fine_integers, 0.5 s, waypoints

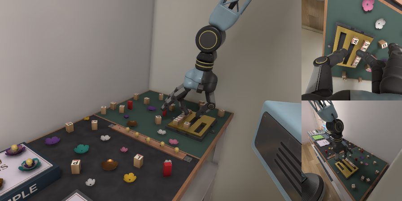R 605 257 81, 12 5 -99, 19 98 7, 24, tips 0 -25 176, 30 110 168, 0 23 178, -30 111 168. Base. Camera -102 374 394, 93 6 -37, 9 -99 6
60487,25705,8096,3025,30086,951,2428,0,-2457,17555,3034,10976,16848,0,2300,17781,-3034,11081,16788,0,0,0

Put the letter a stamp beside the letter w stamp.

65328,21097,8113,-5061,30326,1234,2489,0,-2462,17584,3034,12490,15645,0,2287,17782,-3034,12404,15741,-9,1,3
